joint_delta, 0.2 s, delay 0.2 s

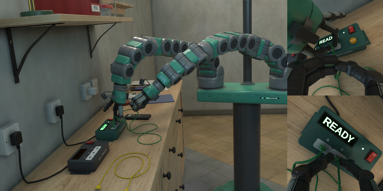R joints 13 25 0 2 -12 30 111, 822 -475 866, 5 -22 -97, -59 -79 15, 51, tips 0 -11 145, 12 104 127, -12 11 146. L joints -55 23 15 8 33 12 -4, 773 -407 907, 39 -68 -62, -88 -8 -47, 0, tips 0 7 130, 12 -3 130, -12 -2 132. Camera 1986 240 1279, -88 -42 -22, -42 91 -8

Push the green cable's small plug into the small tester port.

R490488506521486479550485t500502499i500500500m500495498 L501501500498500502501500t500497498i500501500m500504498
